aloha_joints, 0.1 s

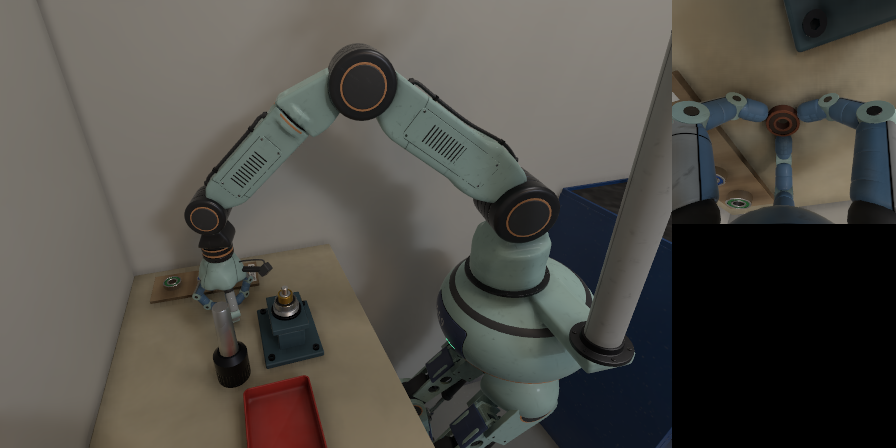R joints 5 39 88 1 45 -56, 541 -48 -1, 0 0 -100, 64 77 0, 32, tips 0 -25 131, 21 11 131, -21 12 131. Torso joints 263. Base. Camera 395 576 570, -12 -85 -51, -99 14 0
[0.084, 0.687, 1.531, 0.013, 0.778, -0.975, 0.23, 0.000, -0.025, 0.131, 0.021, 0.011, 0.131, -0.021, 0.012, 0.131, 0.263, 0.000, 0.000, 0.000]

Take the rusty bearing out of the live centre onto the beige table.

[0.094, 0.666, 1.512, 0.015, 0.818, -0.959, 0.34, 0.000, -0.032, 0.132, 0.028, 0.016, 0.132, -0.027, 0.016, 0.132, 0.263, 0.000, 0.000, 0.000]
